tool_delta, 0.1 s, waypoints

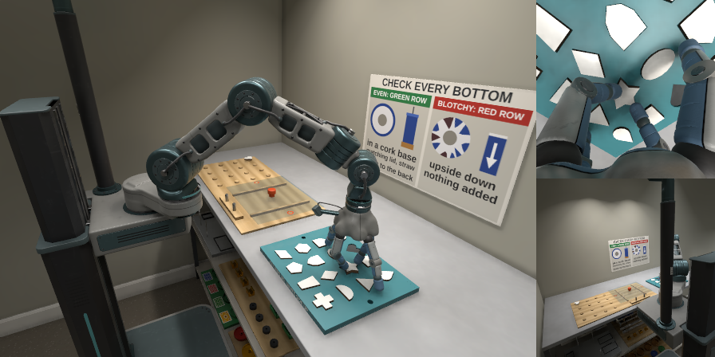R 210 521 655, 0 100 1, 90 0 44, 23, tips 0 -20 157, 97 0 155, 0 22 158, -98 0 156. Base. Camera 558, -1 40 92, 100 1 0

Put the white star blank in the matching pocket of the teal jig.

R499500503499499502486t500510495i500500500m500482491r500500500 B500500500
